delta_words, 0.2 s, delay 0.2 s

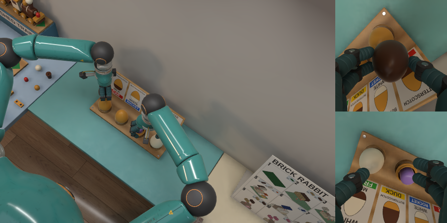R 68 1091 435, 0 100 0, -99 0 12, 59, tips 0 -39 145, 12 37 147, -12 37 146. L -97 1092 610, -1 100 0, -16 0 99, 43, tips 0 31 145, 12 -30 146, -12 -30 147. Base. Camera 1216, 12 89 44, 99 -13 0

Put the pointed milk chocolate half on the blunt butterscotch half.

R right 27 up 23 near 56 tipaway 0 open 1t500500500i500500500 L right 72 up 8 near 62 tipaway 0 close 15t500490497i500508498m500507499 B500500500
